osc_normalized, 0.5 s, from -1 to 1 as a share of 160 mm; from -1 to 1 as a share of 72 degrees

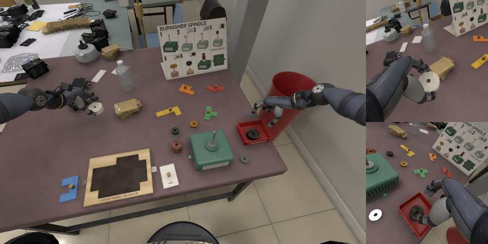R 577 -324 138, -18 21 -96, 77 64 0, 58, tips 15 10 124, 24 83 125, 6 84 125, -10 40 66, -21 39 59. L 594 389 172, 7 -41 -91, -98 -17 0, 49, tips 15 -15 124, 24 -79 125, 6 -79 125, -10 -42 57, -22 -41 52. Base. Head 2 53. Camera 124 2 713, 60 2 -80, 3 -100 0

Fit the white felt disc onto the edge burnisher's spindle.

[0.000, 0.000, 0.000, 0.000, 0.000, 0.000, -0.21, 0.000, 0.000, 0.000, 0.000, 0.000, 0.000, 0.000, 0.000, 0.000, 0.000, 0.000, 0.000, 0.000, 0.000, 0.000, -0.134, -0.727, 0.163, -0.001, 0.005, -0.213, 0.28, 0.000, 0.000, 0.000, 0.000, 0.000, 0.000, 0.000, 0.000, 0.000, 0.000, 0.000, 0.000, 0.000, 0.000, 0.000, 0.000, 0.000, 0.000, 0.000, 0.000]
